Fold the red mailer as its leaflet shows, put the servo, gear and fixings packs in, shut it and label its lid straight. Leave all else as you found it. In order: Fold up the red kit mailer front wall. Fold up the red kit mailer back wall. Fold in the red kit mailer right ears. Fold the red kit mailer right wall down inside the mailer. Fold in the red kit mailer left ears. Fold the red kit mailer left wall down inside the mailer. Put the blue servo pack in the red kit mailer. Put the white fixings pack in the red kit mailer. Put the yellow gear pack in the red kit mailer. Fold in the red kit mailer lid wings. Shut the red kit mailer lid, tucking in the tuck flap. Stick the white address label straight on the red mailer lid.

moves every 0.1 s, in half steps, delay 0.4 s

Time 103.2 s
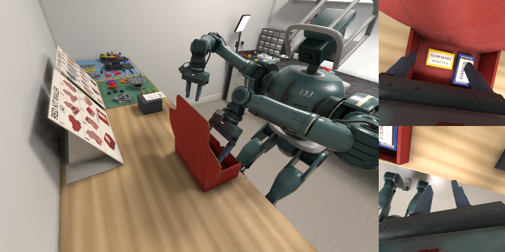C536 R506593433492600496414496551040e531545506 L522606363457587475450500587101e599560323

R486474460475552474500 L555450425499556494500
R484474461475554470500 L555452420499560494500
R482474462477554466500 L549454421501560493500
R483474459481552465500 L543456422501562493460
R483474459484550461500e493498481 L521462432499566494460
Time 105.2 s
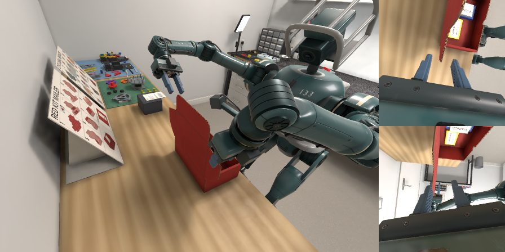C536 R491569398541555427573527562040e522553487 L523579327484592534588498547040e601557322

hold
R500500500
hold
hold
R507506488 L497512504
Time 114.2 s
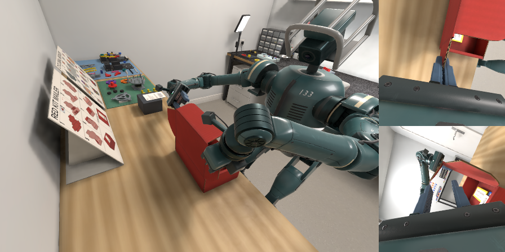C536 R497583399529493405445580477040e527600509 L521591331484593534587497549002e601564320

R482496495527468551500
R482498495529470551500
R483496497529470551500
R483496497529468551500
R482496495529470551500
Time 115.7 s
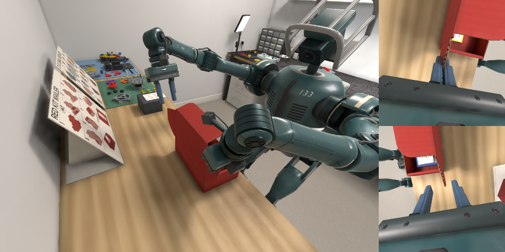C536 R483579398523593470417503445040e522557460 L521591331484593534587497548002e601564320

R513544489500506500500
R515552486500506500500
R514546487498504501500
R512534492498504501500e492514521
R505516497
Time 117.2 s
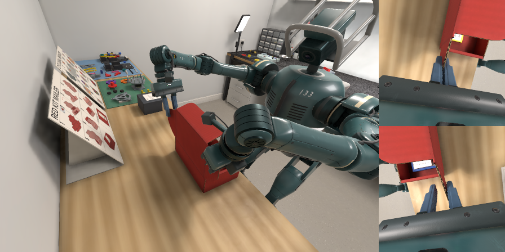C536 R487592394521593468414502449022e519564467 L521591331484593534587497548002e601564320

R503500501501508502500 L503500501500492500500
R506500504500524504500 L504500505499480503500
R509500505498534505500 L505500506497472504500
R511502504498536505500 L506500508497466504500
R512502503497536504500 L507500510497464504500
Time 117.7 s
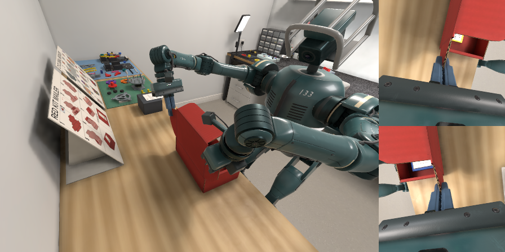C536 R487592394521593469414503449002e519564467 L521591331484593534587498548002e601564320

R514502502497538504500 L508500512497464504500
R513502500497538504500 L508500512500464504500
R513502498497536504500 L505500511500464504500e527490487
R512502497497538504500 L503500512500462504500
R512502497497538504500 L504500513500462504500
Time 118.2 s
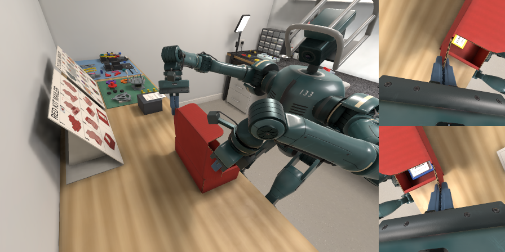C536 R489592396507592463402498479002e518565478 L523591333471592525570502572002e609565314

R513504496495536503500 L502500514500464504500
R513504496495536503500 L502500514500464504500
R513504494496536502500 L501502515500464504500
R512504492496536502500 L501502515501464506500
R511504490495536503500 L499502516501466506500
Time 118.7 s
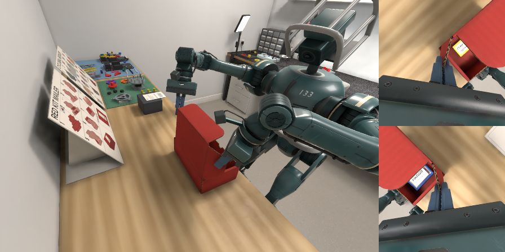C536 R493592395490591460401495514002e519564485 L525592336460591513540505591002e616563310

R513506489495536503500 L496500515501466506500
R513506489495536503500 L496500515501466506500
R512506488494534501500 L495502518501466506500
R511506486494534501500 L495502518501466506500
R511506486494534501500 L493502517501466506500
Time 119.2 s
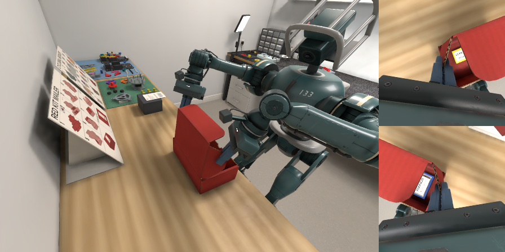C536 R496593394474589462412494548002e519562487 L525593339454589498507506600002e618561309

R510506484494534501500e501486475 L493502517501466506500e481484516
R507506483494534501500e502486472 L491502518501468506500e479484517
R507506483492534502500 L491502518502468508500e476488518
R508506480492534502500 L488502517502468508500e472492520
R513510485490526507500 L493504519499472512500e479492517
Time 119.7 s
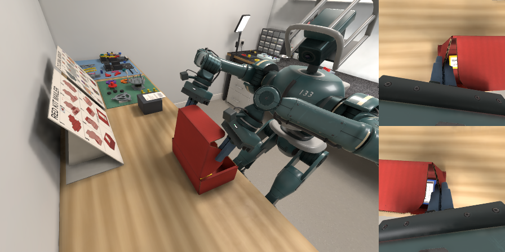C536 R498593393461586468432496573002e519560483 L525593342452586485475503597002e615558312

R517518494488512517500 L504512518492484520500
R525524501485504525500 L512516521485492525500
R526526503486500527500 L514520520483498524500
R523528502488500526500 L513522518483498524500
R523530502488498526500 L513524518483500524500
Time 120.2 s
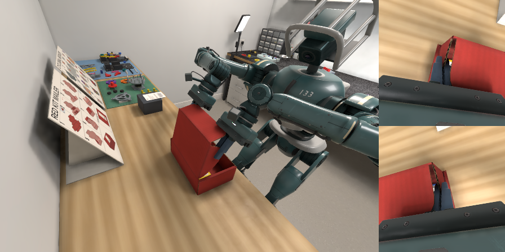C536 R500594390450583475457501590002e520558477 L524594345451583473449498586002e611556315

R521532503487498524500 L510526517484500521500
R519534502487498524500 L510526517484500521500
R518534500488498521500 L510526515485500520500
R515532499491498518500e497518484 L507524514488502517500e483516506
R513524498496500511500 L502520513491502509500e482510509
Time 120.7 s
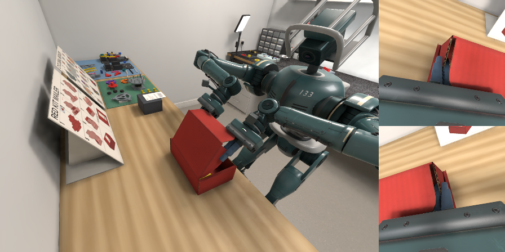C536 R505600393428559464458504591002e519562482 L529600348430559459447495584002e615559312

R509518496501500502500 L499512512e487502506
L498508510500502496500
hold
hold
R506510495504498494512
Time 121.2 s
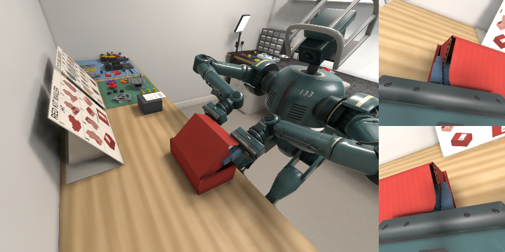C536 R507605394418538458457506590002e518567481 L531605349420539453447494585002e612565312

hold
R504506494505500496500
hold
R505498502
R515492508
R530482517502500499500
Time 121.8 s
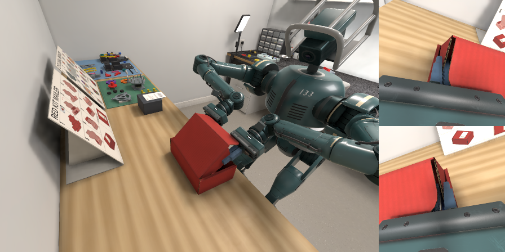C536 R508606394419540457456506590014e518568481 L531605350421539453447494585002e612565312

R543474526503500496500
R535474532508500485500
R507482534518500469500
R481482535524502457500
R472478538527502454500e514472558
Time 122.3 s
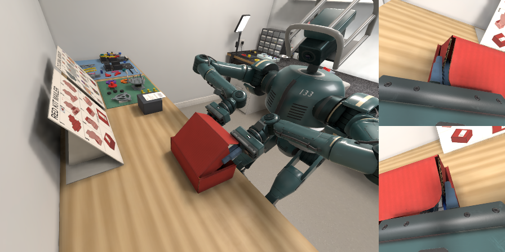C536 R512604395419541459457505590014e518567480 L531604350420539454448494585002e612564312

R473472533524492457540
R477470522523480465540
R483472510518466473540
R490476498512456483500
R495478494510450489500
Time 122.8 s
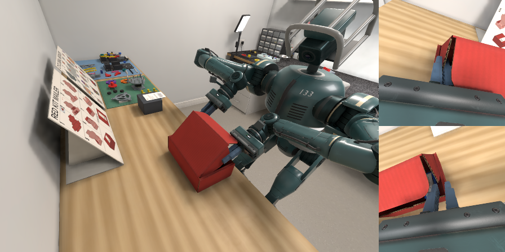C536 R513599405435569468458502591014e520561491 L531604350421539453448495585002e611564312

R496478491509448491500
R497476488507448492500
R497476488507448492500 L497508499
R498474487509448491500
R500474487508448489500e496492478
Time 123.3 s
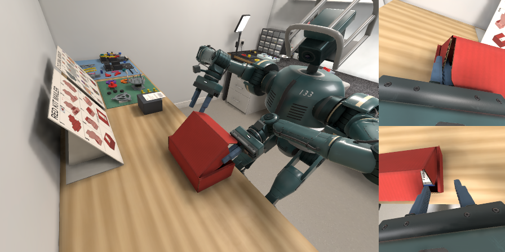C536 R509592407463586465432501573055e522560499 L531604350420539454448494585002e611564312

R498480486507448492515
R503484479506448495500
R514490464506448499500
R527496449504448505500
R536502441503448505500
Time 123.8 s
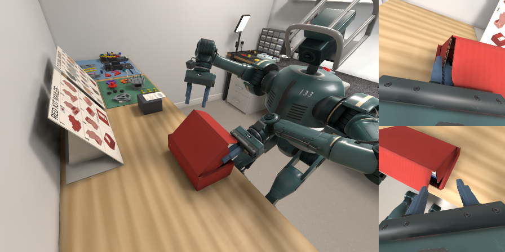C536 R508585405490591460406504533059e521560496 L531604351420539455449494586002e611565312

R537502438503448505500
R532506438502450504497
R531514441503454501500
R521528452505466496495
R506544471508484489500
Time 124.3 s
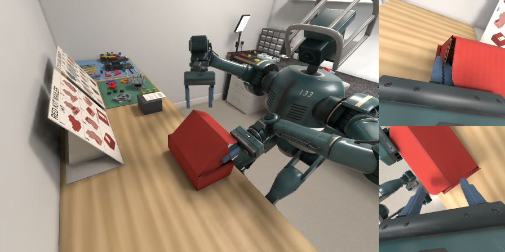C536 R513583394508593465401503485074e519559482 L531604351420539455449494586002e611565312

R496546487506496490500 L500508496500498496512
R497538493
R499522498 L504498500
R501512502 L518490509
L533482518501500497500
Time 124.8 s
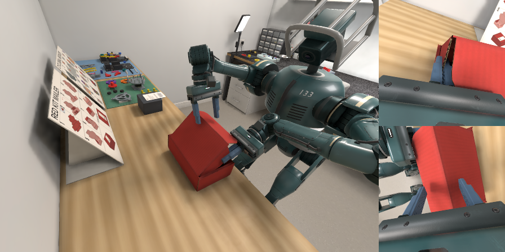C536 R519588381522594474412507452068e520561464 L531604351420539455449494586002e611565312

L546474522504500494500
L545474510509498482500e523470493
L531480485518498467500e542466486
L519482462525498455500
L518476449528498451500
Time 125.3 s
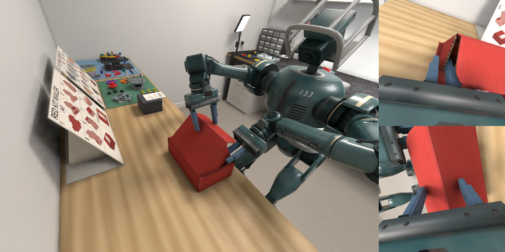C536 R519593380524594474413509452068e519564464 L535604352421541454448495585014e612564312

L516476450521506455515
R495516507 L509484458511520464500
L501494469502534472500
L495500476496544482500
L490508489492550488500
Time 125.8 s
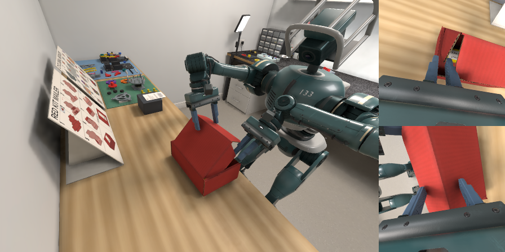C536 R519592379525593473413509452068e519564464 L543598349437569465449497586016e623557308

L490510494493550490500
L490510494493552490500
L492510493491554491500
L491512495491554491500e505506497
L491510495494552492500
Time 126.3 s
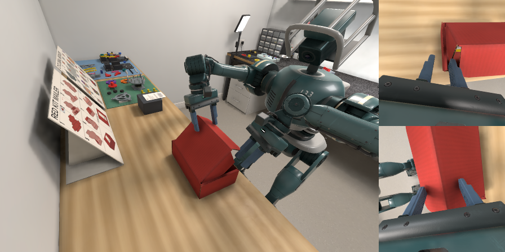C536 R519594380524594474413509452068e519564464 L543597343446583485481506598030e632560305

L490508494494552492500
L490510494493552490500
L491510495491554491500
L491510495491554491500
L487518500495552489500
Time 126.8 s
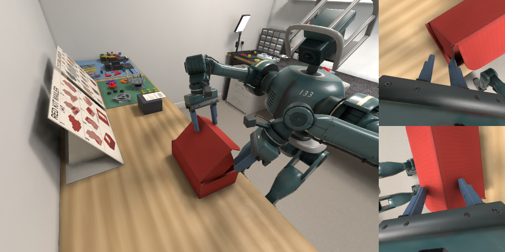C536 R519594380524594474413509452068e519564464 L541599341451587505531512594030e633563304

L477528511501550484500
L471536523505544482500
L471538527507530483500
L479530521506518488500
L490514511502508495500
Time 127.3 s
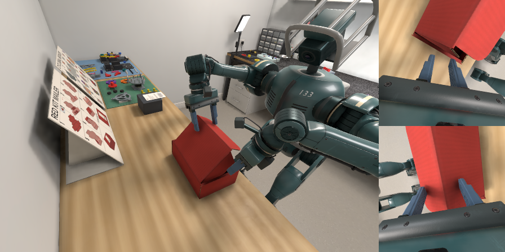C536 R519594380524594474413509452068e519564464 L538602340466592520572513568030e627566305

L497502504
hold
hold
L504510494500502500500
L507520488500506500500
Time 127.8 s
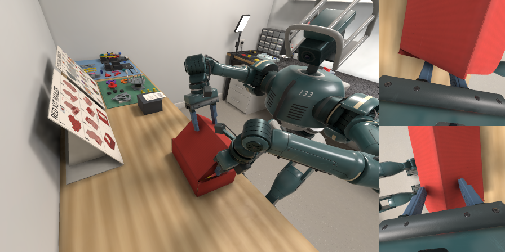C536 R519594380524594475413509452068e519564464 L532610345484594530588500548030e613569310

L507530488500506500500
R502504499500500500497 L505532493500504500500
R505508497496504506500 L505534496
R507516497494506512495 L504538494
R506526495490506520497
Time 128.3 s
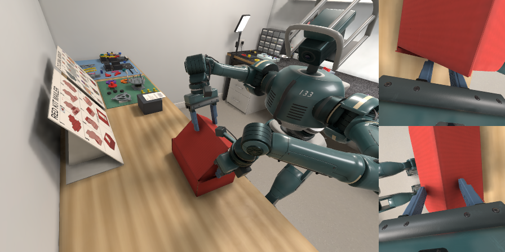C536 R519594380524594475413509452068e519564464 L533613344484594530589500545030e614570310

R501534493484504527495 L505540496
R495536494483502530500e496504537
R491536495484500532490
R494540496486500531500
R500542500486500527500
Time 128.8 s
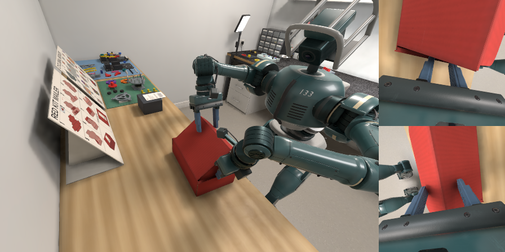C536 R521597380511594468411495456062e519565468 L533613344483593532590501544030e615571309

R505536502492500515500
R506530504
R504520503
R500512500
hold
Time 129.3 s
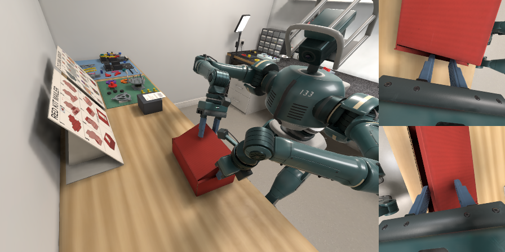C536 R521606380485588454416464459052e518567477 L533613343483593532590501544030e615572309

hold
R498504501505500491505
R501504502510500484515
R504504503513500476500
R508504503515500471508
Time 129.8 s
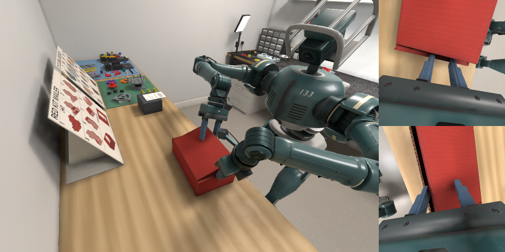C536 R522609380484587454417463459052e517569478 L533613343483593532590501544030e615572309

R513508505518500467500
R511514504518500467500
R511526504513500476500
R508536503507500486500
R505536502
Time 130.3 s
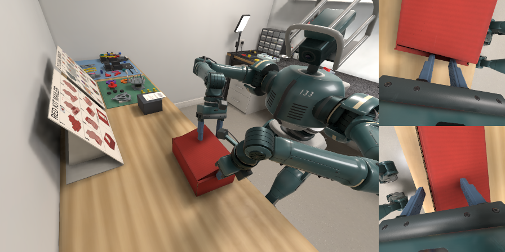C536 R524609381501593462412483457074e517569475 L533613343483593532590501544030e615572309

R500528500503500496503
R500520500
hold
hold
hold
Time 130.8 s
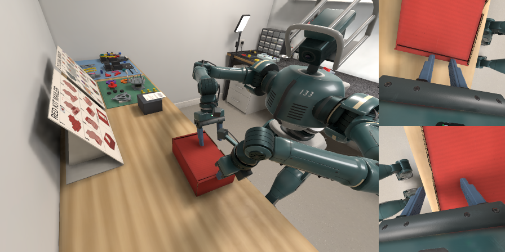C536 R526614382514594468410498456074e517573473 L533613343483593532590501544030e615572309

hold
R494502501 L505514493
R489480505505502496463 L514492482496496495510
R477450517504510498500 L524460466493480499500
R471428532501520502500 L531430454491460504500e551456482
R460442555501536506500 L531440450489444505500
